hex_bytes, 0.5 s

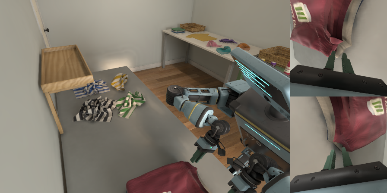R 247 738 533, -49 84 -22, -77 -54 -35, 21. L 329 735 343, -50 84 -21, 77 54 34, 21. Base. Camera 1611, 0 56 83, 100 0 0

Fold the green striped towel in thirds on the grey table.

80492C63E96A7F4804CFB8096D26366AF7FB802CF2800800800
